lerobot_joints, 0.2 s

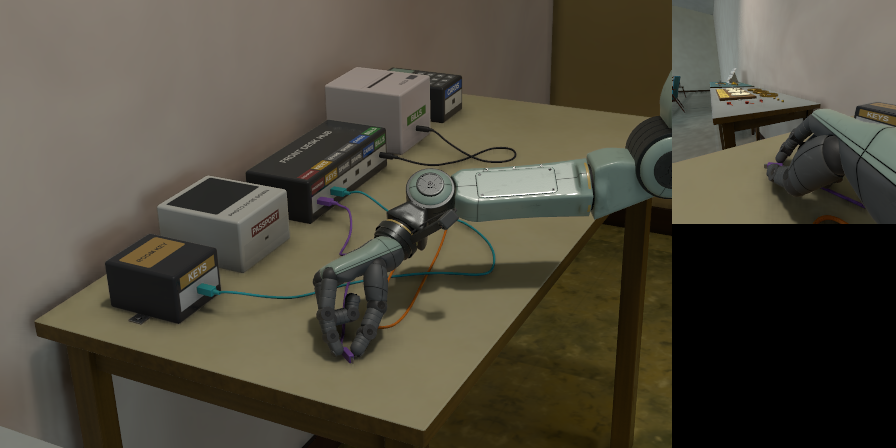R joints 4 14 74 57 -50 -28, 689 143 12, 12 64 -76, 95 15 27, 0, tips 31 47 147, 27 75 150, 7 49 77, -13 45 71. Torso joints 665. Base. Camera 746 1461 805, -3 -91 -42, -100 6 -5
{"j1.pos": 4.3, "j2.pos": 13.7, "j3.pos": 74.0, "j4.pos": 56.7, "j5.pos": -50.4, "j6.pos": -28.0, "grip.pos": 0, "thumb_x.pos": 31.5, "thumb_y.pos": 47.3, "thumb_z.pos": 147.1, "index_x.pos": 26.9, "index_y.pos": 74.7, "index_z.pos": 150.2, "middle_x.pos": 6.9, "middle_y.pos": 48.7, "middle_z.pos": 77.0, "ring_x.pos": -13.4, "ring_y.pos": 45.2, "ring_z.pos": 70.6, "t1.pos": 665.0, "forward.pos": 0.0, "left.pos": 0.0, "turn_left.pos": 0.0}

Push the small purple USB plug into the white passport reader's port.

{"j1.pos": 4.1, "j2.pos": 13.7, "j3.pos": 73.4, "j4.pos": 56.6, "j5.pos": -50.2, "j6.pos": -28.4, "grip.pos": 2, "thumb_x.pos": 21.5, "thumb_y.pos": 40.3, "thumb_z.pos": 150.1, "index_x.pos": 26.9, "index_y.pos": 74.2, "index_z.pos": 150.1, "middle_x.pos": 6.9, "middle_y.pos": 48.7, "middle_z.pos": 77.0, "ring_x.pos": -13.5, "ring_y.pos": 45.0, "ring_z.pos": 70.4, "t1.pos": 664.6, "forward.pos": -0.1, "left.pos": 0.0, "turn_left.pos": 0.0}
